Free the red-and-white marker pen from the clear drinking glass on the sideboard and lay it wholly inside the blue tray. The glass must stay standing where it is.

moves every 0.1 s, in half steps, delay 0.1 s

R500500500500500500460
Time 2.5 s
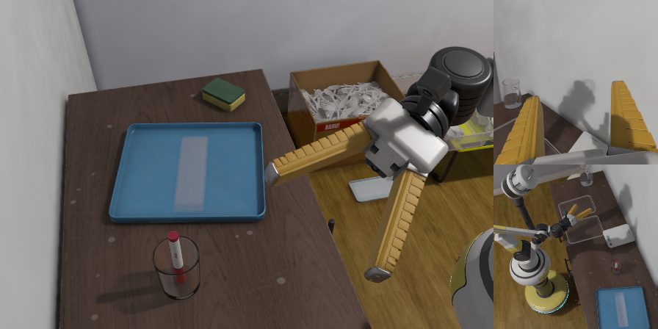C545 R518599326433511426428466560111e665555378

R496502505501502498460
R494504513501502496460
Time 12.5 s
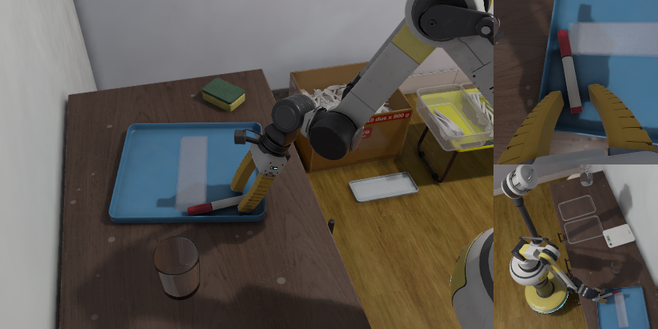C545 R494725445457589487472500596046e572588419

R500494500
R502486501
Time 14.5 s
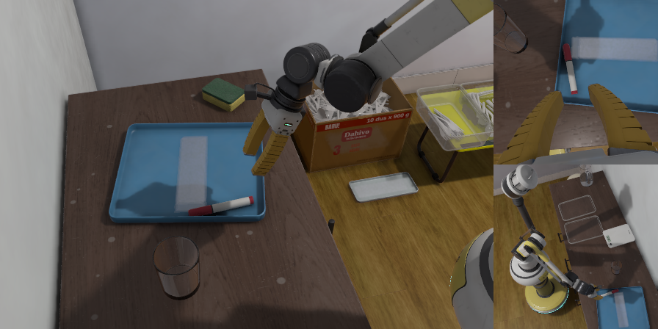C545 R502697447461591488471500596046e589569410

done
